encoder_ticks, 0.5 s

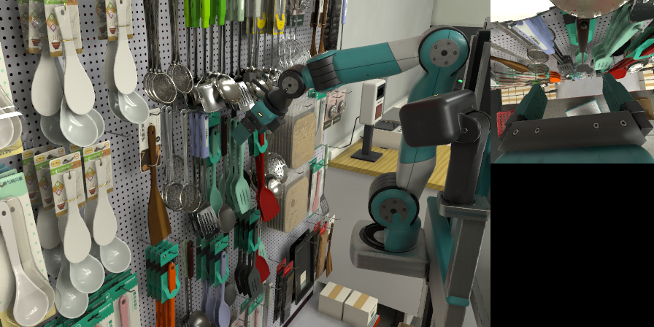R joints 0 -15 127 12 27 7, 595 -146 1379, 64 -17 -75, -27 -96 0, 94. Torso joints 856. Camera 296 912 1717, 26 -89 -36, -96 -28 0
2043,1880,3494,2181,2355,2126,94,856

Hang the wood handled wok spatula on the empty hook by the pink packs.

2037,1868,3521,2196,2311,2133,94,856
